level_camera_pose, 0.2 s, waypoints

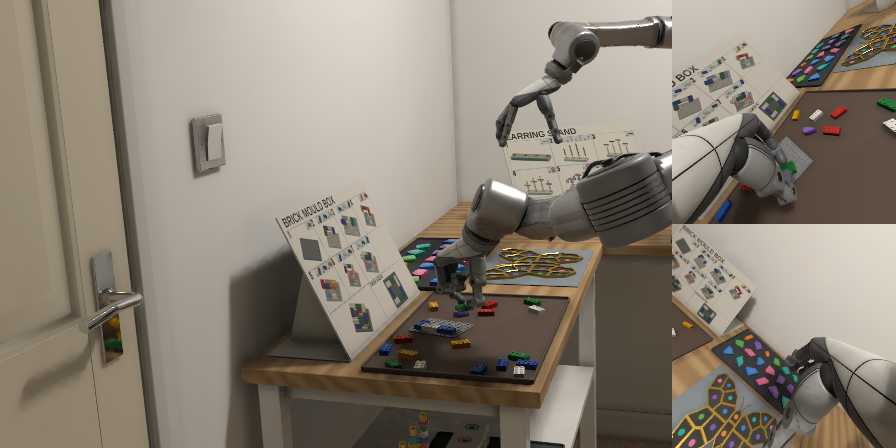R 427 231 2014, 0 100 0, -97 0 23, 104, tips 9 -10 133, 25 112 135, 7 113 135, -11 113 131. L 205 469 1549, 3 100 6, 59 3 -80, 1, tips 18 -38 122, 19 -64 124, 7 -48 75, -11 -44 67. Camera 528, -1 19 98, 100 6 0
R607558753500600500403500523104t500500500i500500500m500500500r500500500 L551617637503600506559503420001t500500500i500500500m500500500r500500500

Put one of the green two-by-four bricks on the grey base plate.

R607558754500600500403500523104 L549624642500600509582505443000t500497499i501504498m500500499r500499499
